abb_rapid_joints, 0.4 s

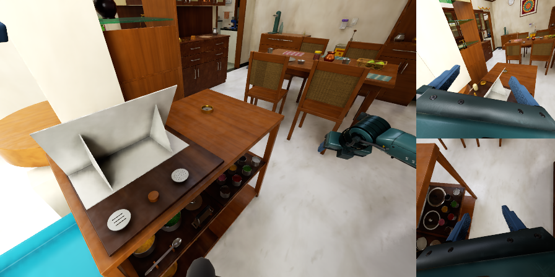R joints 58 67 -62 89 -129 64 52, 570 -475 83, 52 -25 -82, -43 -90 0, 71. L joints 63 64 8 142 -110 93 17, 363 287 507, 98 -17 -10, -19 -88 -43, 110. Torso joints 362. Base. Camera 116 -3 503, 79 -3 -61, -3 -100 0
T_ROB_R: MoveAbsJ [57.9,66.5,-62.4,89.0,-129.2,63.8,52.2], vmax, fine, tool0;
T_ROB_R: g_MoveTo 70.7;
T_ROB_L: MoveAbsJ [62.7,64.1,8.3,141.8,-109.7,93.2,17.1], vmax, fine, tool0;
T_ROB_L: g_MoveTo 110.0;
Set_torso [361.9];
Set_base [0.0,0.0,0.0];

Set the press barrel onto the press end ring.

T_ROB_R: MoveAbsJ [58.0,66.5,-62.4,88.8,-129.2,63.8,52.1], vmax, fine, tool0;
T_ROB_L: MoveAbsJ [63.0,64.1,8.0,141.8,-109.7,93.1,17.2], vmax, fine, tool0;
Set_base [-14.3,54.0,-7.1];
